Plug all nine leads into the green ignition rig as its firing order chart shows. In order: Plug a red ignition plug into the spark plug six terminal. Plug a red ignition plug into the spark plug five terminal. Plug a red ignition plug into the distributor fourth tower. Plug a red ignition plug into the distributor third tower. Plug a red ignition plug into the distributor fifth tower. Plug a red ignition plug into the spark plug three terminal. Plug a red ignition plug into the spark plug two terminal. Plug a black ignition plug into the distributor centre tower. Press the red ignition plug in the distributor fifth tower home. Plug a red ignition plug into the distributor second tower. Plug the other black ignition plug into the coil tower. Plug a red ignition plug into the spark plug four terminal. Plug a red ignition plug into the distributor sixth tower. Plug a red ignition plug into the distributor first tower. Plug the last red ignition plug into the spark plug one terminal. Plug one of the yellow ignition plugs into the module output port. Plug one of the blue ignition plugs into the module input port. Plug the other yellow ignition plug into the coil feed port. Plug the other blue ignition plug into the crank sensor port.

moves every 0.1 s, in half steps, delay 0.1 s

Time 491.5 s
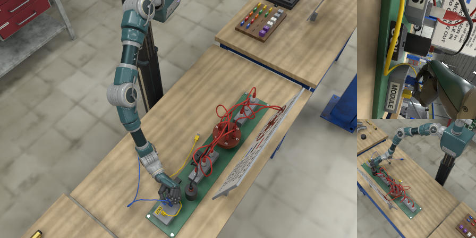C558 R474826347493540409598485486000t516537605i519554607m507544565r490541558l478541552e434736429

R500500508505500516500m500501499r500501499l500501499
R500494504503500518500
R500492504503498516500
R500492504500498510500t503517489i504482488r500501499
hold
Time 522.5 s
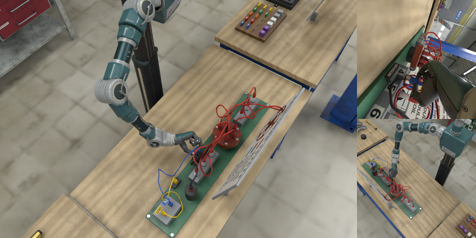C558 R508821409572540444562500579003t518533607i519557609m507545563r490543556l478542551e426724425

hold
R500500504
hold
hold
hold
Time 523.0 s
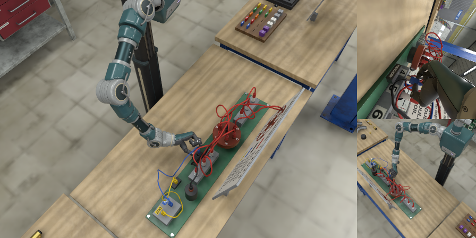C558 R509822409572541444562500579003t518533607i519557609m507545563r490543556l478542551e427725425

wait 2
R500514502494498504500
R500530504490498506500
R500530506
R498520504
R498510504498500500500
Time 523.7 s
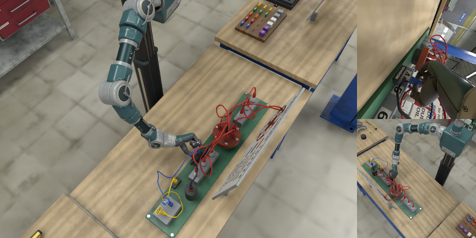C558 R509828409571540443561505579003t518533607i519557609m507545563r490543556l478542551e430729426

R498506502
R500506502
R500506504
R498506504
hold
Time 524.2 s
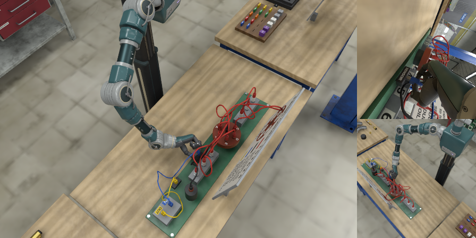C558 R509829409572539442561505579003t518533607i519557609m507545563r490543556l478542551e430730427

hold
hold
hold
hold
hold
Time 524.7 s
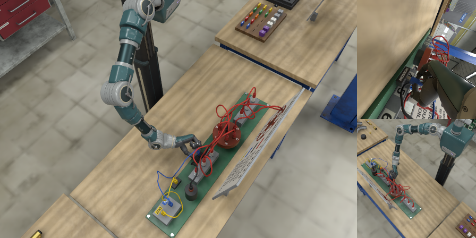C558 R509829409572540443561505579003t518533607i519557608m507545563r490543556l478542551e430730427

hold
hold
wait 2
R498500504
R496494504
hold
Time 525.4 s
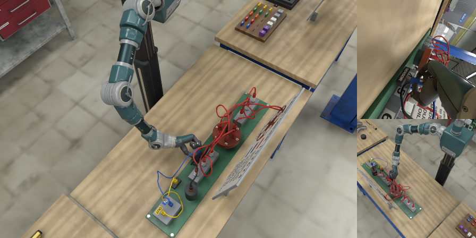C558 R508829409571540443561505579002t519534606i519557608m507545563r490543556l478542551e430729426

R498498504
R498504504
R500506504
R500504504
hold
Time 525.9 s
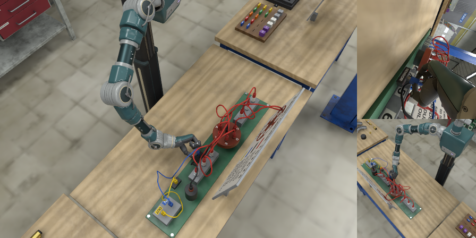C558 R508829409572540443561505579003t519534606i519557608m507545563r490543556l478542551e430730427

hold
R498504502504500502500
R498508502510500502500
R496512504514500499500
R494516506514500497500
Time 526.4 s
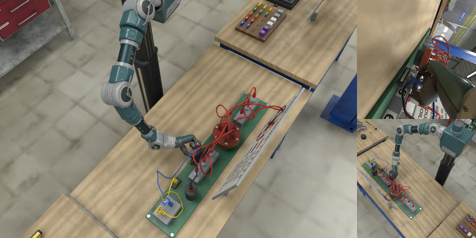C558 R508830409571543445561501579003t519534607i519557608m507545563r490543556l478542551e431731427

R494518504512500495500
R494522506508500498500
R494520506506500498500
R494516504506500498500
hold
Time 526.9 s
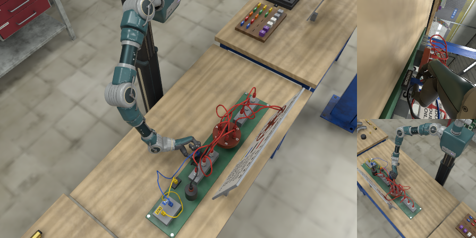C558 R508833409573544448561492579003t516534606i519558609m507545563r490543556l478542551e433734428

hold
R496506506494500506500
R498500506488500511500
R500496504486500511500
R500492504488500509500
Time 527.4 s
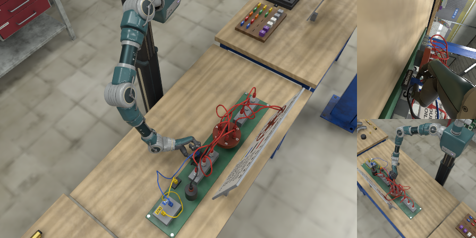C558 R508833409571545446561498579003t517534607i519558609m507545563r490543556l478542551e432732427

R500492504492498504500
hold
R500494504498500500500
hold
hold
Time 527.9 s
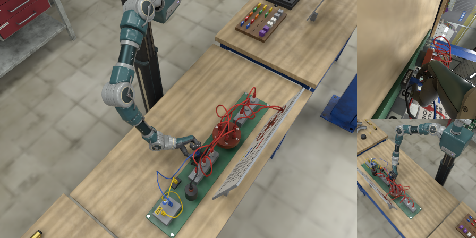C558 R508832409570545445561504579003t519533607i519557609m507545563r490543556l478542551e431731427

R500496504t501514492i502485490
R500498504t500505498i500495497
Rt500499500i499500500
R498498504t500498500i499501500
R494496504t500498500i500502500
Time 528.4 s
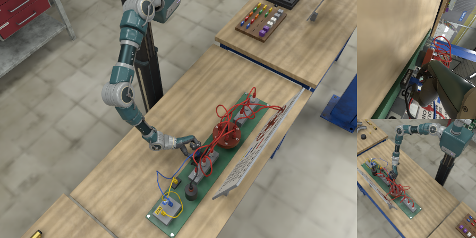C558 R508832409570545444561503579005t519532607i518558609m507545563r490543556l478542551e431731427

R488490507t500498500i500503500
R478484511t500495500i500507499m500499502r500499501l500499501
R473474515t498491500i499512499m500499505r500499502
R473458519t497487501i498515499m500500506r500498506l500499504
R475442527500500498500t496487506i497516504m500500506r500499504
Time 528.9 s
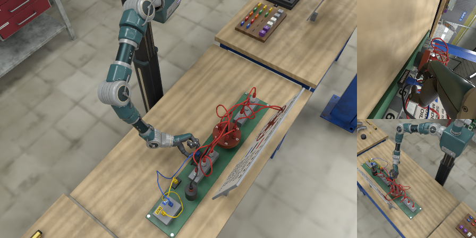C558 R504827411570545444561504579018t518524607i518568608m507544566r490542557l478541552e425724426

R466434542500500496500t497488507i498512506m500500506l501499506
R455430554500500496500t498494504m500499505r500498503l500500503
R447430561500500496500r500498503l500500503
R447434563500498494500r500499503l500500502
R453448558
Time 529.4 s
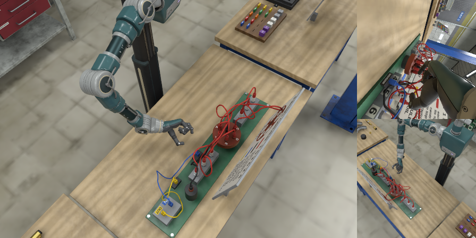C558 R492809424571543444561502579038t515511613i515583614m507544574r490539564l478540558e413707427

R458460550500500496500r500501501
R468472540r500501501l501499501
R475482529r500501501
R485492521500498498500
R493498512r500500501
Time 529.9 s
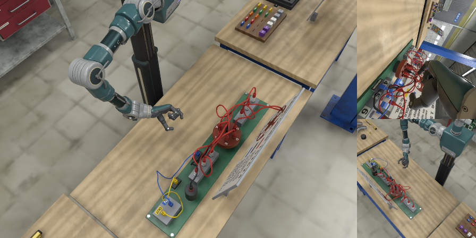C558 R483801434572541444561501579037t515511613i515583614m507544574r490540565l479539560e410701428

R496500508
hold
hold
hold
hold
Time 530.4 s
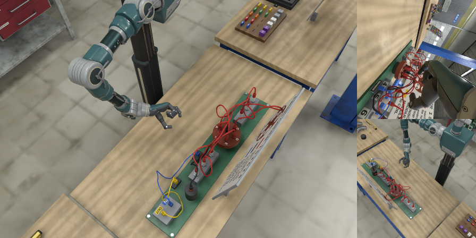C558 R482801436573541445561500580037t515511613i515583614m507544574r490540566l479539560e410701428

hold
hold
hold
hold
hold
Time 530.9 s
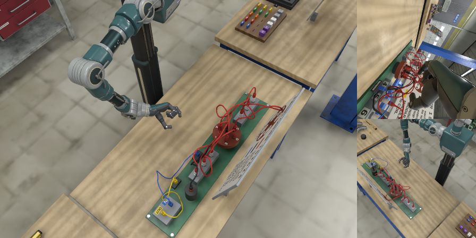C558 R482801435573541445561500580037t515511613i515583614m507544574r490540566l479539560e410701428

done
